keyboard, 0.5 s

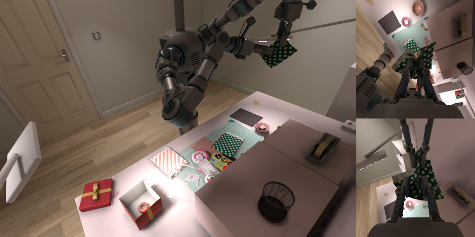R 348 252 768, 95 27 19, 19 1 -98, 28. L 404 225 771, 0 100 0, 19 0 -98, 9. Base. Camera 817, -5 60 80, 100 9 0

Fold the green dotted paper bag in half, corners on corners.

R> a22 r6 s4 z4
